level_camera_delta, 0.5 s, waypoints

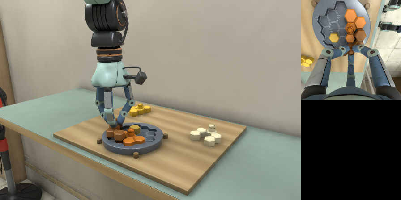R -92 234 584, 2 100 -3, -91 1 -42, 12, tips 0 -13 146, 12 6 147, -13 8 146. Camera 303, 0 30 95, 100 1 0

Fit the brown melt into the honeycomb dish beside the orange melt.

R503511501500500500488t500510495i488493493m511494494
